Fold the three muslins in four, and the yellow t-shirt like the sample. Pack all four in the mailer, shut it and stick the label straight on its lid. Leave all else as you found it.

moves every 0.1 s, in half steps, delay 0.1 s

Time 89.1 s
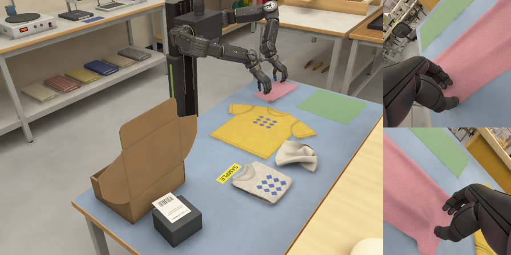C533 R592714662501600500575499434031t513518604i517561605m503561605r490562602l477563592e505645654 L622720704501600500425501566023t513479604i517443606m503443605r490442602l477441592e620640785

hold
Li501499500
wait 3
L499506501t500495500i500504500m500504500r500506500l500505500
L501506499
L503506497t500495500i500505500m500504500r500506500l500506500
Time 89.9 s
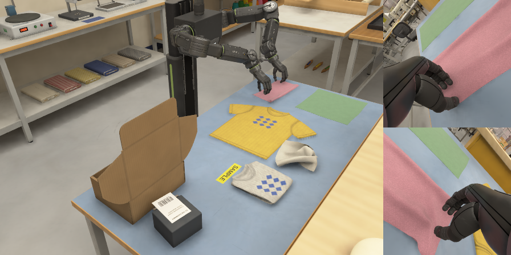C533 R592714662501600500575499434031t513518604i517561605m503561605r490562602l477563592e505645654 L622720704501600500425501566022t513478605i518444605m503444605r490443603l476442592e620640785

L503506497t500495500i500505500m500504500r500506500l500506500
L504506499t500495500i500504500m500504500r500506500l500506500
L504506499t500495500i500505500m500504500r500506499l501506500
L506506497t500494499i500505500m500504500r500506499l501506500
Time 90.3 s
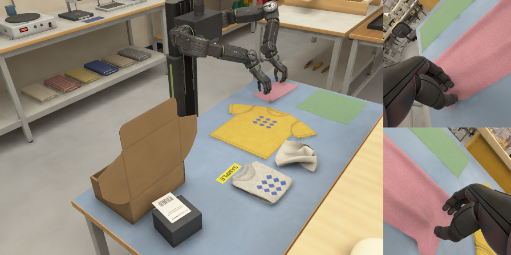C533 R592714662501600500575499434031t513518604i517561605m503561605r490562602l477563592e505645654 L623720703500600500425500566011t512473605i518450605m503449605r489452603l476450592e620640785

L506506497t500498499i500505500m500504500r500506500l500506499
L506506497i500506500m500504500l500506499
Li500505500m500504501r500505500l500505500
Li500505499m500504500
